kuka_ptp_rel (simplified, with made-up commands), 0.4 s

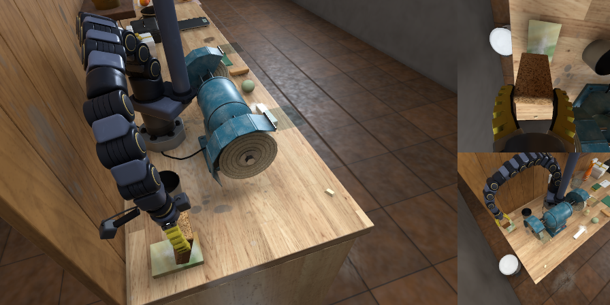R joints -7 19 -25 10 36 26 87, 343 354 160, -18 6 -98, -70 -71 9, 58. Camera 526 600 630, -61 -38 -70, -47 88 -7

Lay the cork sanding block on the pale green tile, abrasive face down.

PTP_REL {A1 -5.34, A2 1.37, A3 -0.99, A4 -1.46, A5 -17.91, A6 1.35, A7 17.37}
GRIP(47.9)
